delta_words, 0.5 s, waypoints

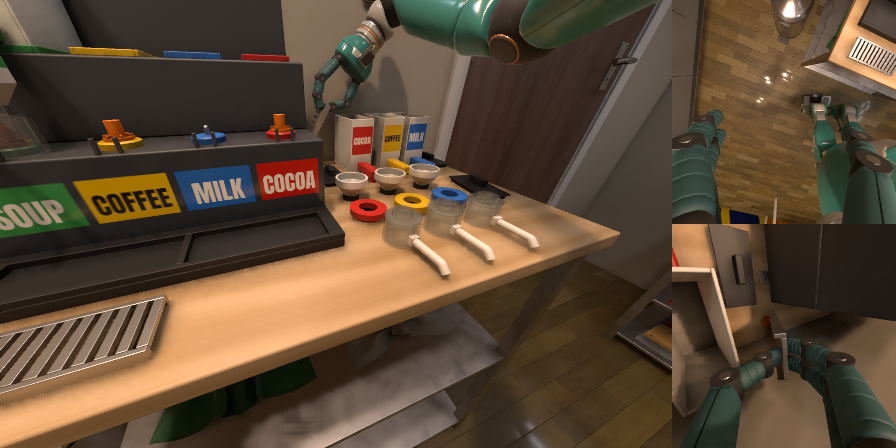R -30 36 587, -63 77 -14, -72 -64 -27, 0, tips 0 -8 145, 12 7 145, -12 7 146. L -372 -104 -165, 0 100 0, 79 0 61, 126, tips 0 75 145, 12 -74 147, -12 -74 147. Base. Head -38 31. Camera 179, 0 52 85, 100 0 0

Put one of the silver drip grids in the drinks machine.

R left 10 up 38 near 3 tipaway 2 tipright 4t500527484i500472482m500471481 L right 0 B500500500
